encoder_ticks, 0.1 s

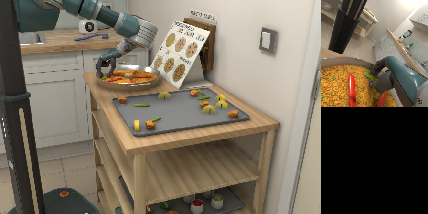R joints 58 35 -87 93 113 -72 -91, 361 3 41, -15 14 -98, -72 66 21, 20, tips 15 30 124, 24 65 126, 7 64 125, -10 41 63, -22 39 59. Torso joints 803. Base. Camera -541 -1327 519, 64 66 -38, 72 -69 1
2711,2443,1063,3111,3335,1233,1013,20,15,30,124,24,65,126,7,64,125,-10,41,63,-22,39,59,803,0,0,2048

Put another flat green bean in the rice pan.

2720,2449,1069,3122,3340,1225,1022,20,15,30,125,24,64,126,7,65,125,-10,41,65,-21,39,58,803,0,0,2048
